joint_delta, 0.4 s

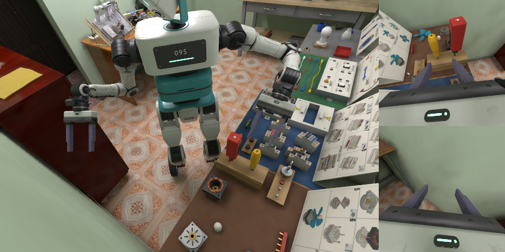R joints -28 11 62 139 -125 79 -17, 314 -500 105, 76 -15 -64, -20 -98 0, 90. L joints -9 65 8 129 -100 53 -14, 454 240 146, 57 -55 -62, -69 -72 0, 68. Torso joints 369. Base. Camera 863 -25 759, -66 1 -75, 13 99 -10

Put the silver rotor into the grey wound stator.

L494479497532318524714489 B500500500
